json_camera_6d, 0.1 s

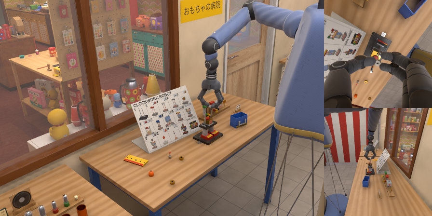R 287 -10 1878, 4 91 42, 92 13 -37, 10, tips 0 -17 159, 15 16 164, -15 15 160. Base. Camera 1000, -5 -91 -42
{"arm": {"position": [0.287, -0.010, 1.878], "rotation": [0.394, -0.403, 0.826, 0.918, 0.135, -0.373], "gripper": 0.010, "thumb": [0.000, -0.017, 0.159], "index": [0.015, 0.016, 0.164], "middle": [-0.015, 0.015, 0.160]}, "base": [0.000, 0.000, 0.000]}

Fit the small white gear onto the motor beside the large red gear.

{"arm": {"position": [0.288, -0.003, 1.882], "rotation": [0.394, -0.403, 0.826, 0.918, 0.135, -0.373], "gripper": 0.007, "thumb": [0.000, -0.016, 0.158], "index": [0.015, 0.016, 0.164], "middle": [-0.015, 0.013, 0.159]}, "base": [0.000, 0.000, 0.000]}
